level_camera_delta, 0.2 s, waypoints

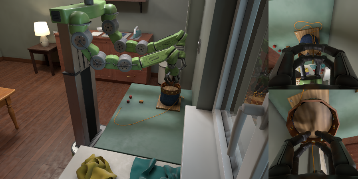R 273 671 1294, 13 96 24, -87 0 49, 9, tips 18 -13 147, 18 12 147, -18 13 147, -18 -13 147. L 329 622 1397, -7 92 -38, 91 -10 -41, 0, tips 18 5 131, 18 -5 131, -18 -8 131, -18 8 131. Base. Camera 1638, 0 49 87, 100 0 0

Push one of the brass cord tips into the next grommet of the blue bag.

R500509500499503501501t500500500i500500500m500500500r500500500 L502553500515507500501t501481484i500529474m500528476r500472476 B500500500
